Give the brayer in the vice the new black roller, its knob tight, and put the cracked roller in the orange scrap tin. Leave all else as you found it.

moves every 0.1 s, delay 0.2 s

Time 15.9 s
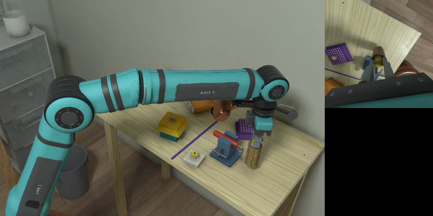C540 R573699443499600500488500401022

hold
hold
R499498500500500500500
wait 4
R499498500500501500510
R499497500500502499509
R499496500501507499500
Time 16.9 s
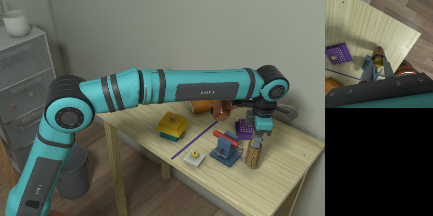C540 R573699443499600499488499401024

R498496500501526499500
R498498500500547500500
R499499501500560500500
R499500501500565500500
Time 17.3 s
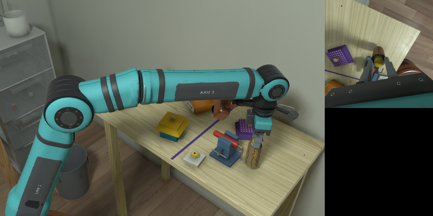C540 R573698442500600500461500408031

R499500500500565500500
R498500500500566500500
R498499500500565500500
R498498501500565499500
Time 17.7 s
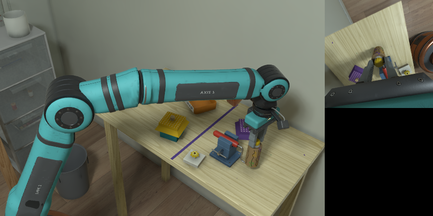C540 R573698443499600500410499456031

R499498500500565499500
R499498500500566499500
R499499500500566500500
R499499501500565500500
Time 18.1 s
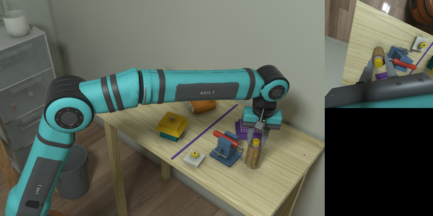C540 R573698443500600500407500537031

R499499501500565500500
R499498500499565499500
R498498500499566500500
R498498500499566500500
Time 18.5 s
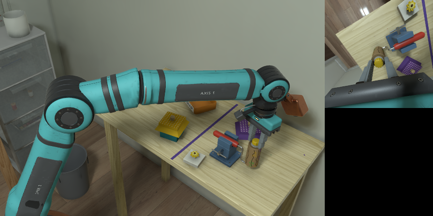C540 R573699443500600501464499593031

R499499500500565500500
R499499500499565500500
R499498500499565500500
R499498501499565500500
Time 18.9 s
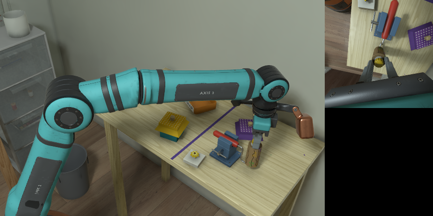C540 R573699442500600500554500584031

R499498501500565500500
R498498501500566500500
R498498500500566500500
R499499500500565500500
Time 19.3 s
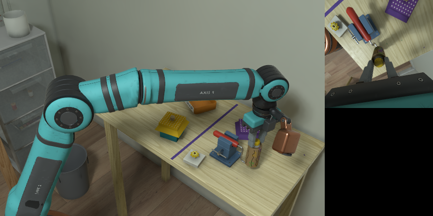C540 R573698443500600500596500528031

R499499500500565500500
R499499500500562500500
R498498500500543501500
R499498500500517501483
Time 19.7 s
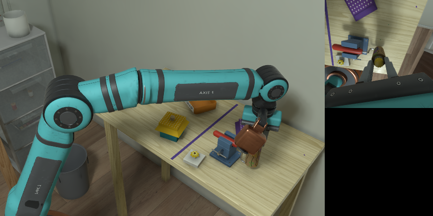C540 R573699443501600500585500448031

R499499500500483500500
R499499500500456500500
R499499501500439500500
R499499501500434500500
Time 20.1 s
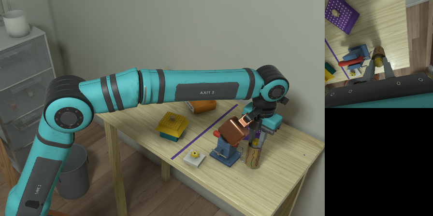C540 R573698442500600500583500445023

R499499501500433499500
R498499501500434499500
R498499501500434499500
R498499501500434500500
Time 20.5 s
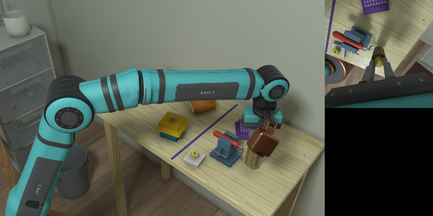C540 R573698442500600500597500525023

R498499501500434500500
R498498501501434500500
R498498500501434500500
R498498500501435500500
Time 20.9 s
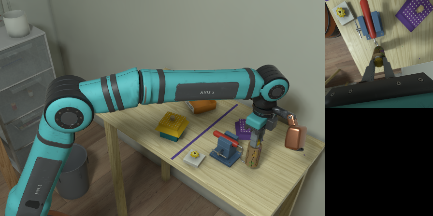C540 R573698443500600500556500583023

R498498500500435500500
R498498500500434500500
R497498500501434500500
R497498500501434500500
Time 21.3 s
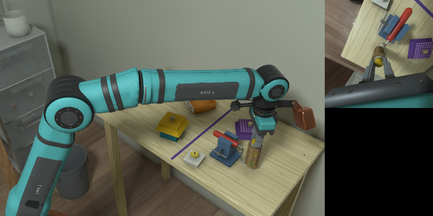C540 R573698443500600500466501594023

R498498500500434501500
R498498500500434501500
R498498500500434501500
R498498500500434501500
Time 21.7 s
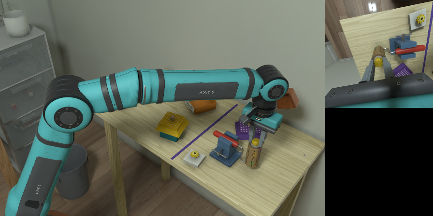C540 R573698443500600500412500547023

R498498500500434501500
R498498499500434501500
R498498499500434501500
R498497499500435501500
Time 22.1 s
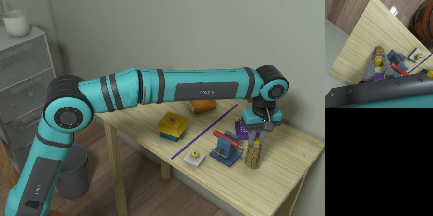C540 R573698443500600500406500466023

R499497499499435500500
R499496500499438500500
R499496500499457500500
R499496500499479500500
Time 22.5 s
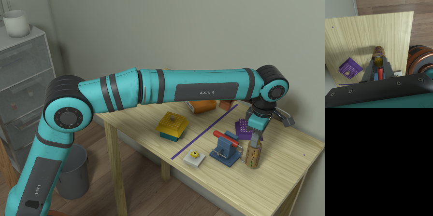C540 R573698443500600501461501408023

hold
hold
hold
R499498500500500500500
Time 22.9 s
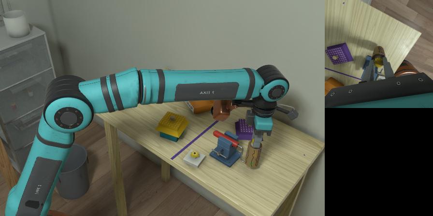C540 R573698443500600501488501401023

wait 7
R499498500500500500510
R499497500499502500508
R499496500499507500500
R499497500499526500500
R499497500499547500500
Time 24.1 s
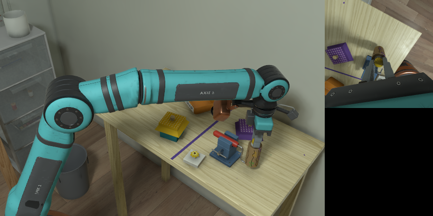C540 R573698443499600500487500401023

R499498500499561500500
R499500501500565500500
R498500501500565499500
R498500500500565499500
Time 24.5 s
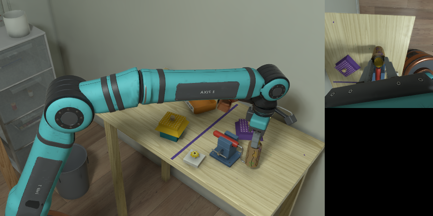C540 R573698443499600500427499431031

R498499500500565499500
R499499500500566500500
R499499500500566500500
R499499500500565500500
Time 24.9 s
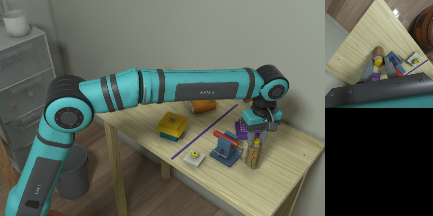C540 R573698443500600500400500507031

R498498500500565499500
R498498501500565499500
R498498501500566499500
R499499501500565500500
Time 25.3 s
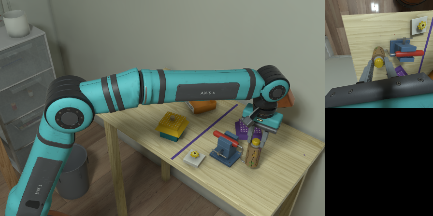C540 R573698443500600500430499571031

R499498500499565500500
R499498500499565500500
R499498500499566500500
R499498500500566500500
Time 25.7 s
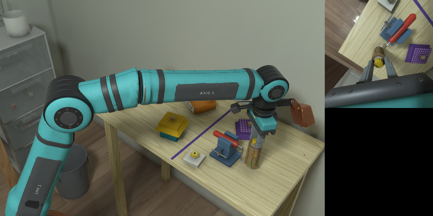C540 R573698443500600500505500600031

R499499500500565500500
R499499500500565500500
R498499501499565500500
R498498501499566500500
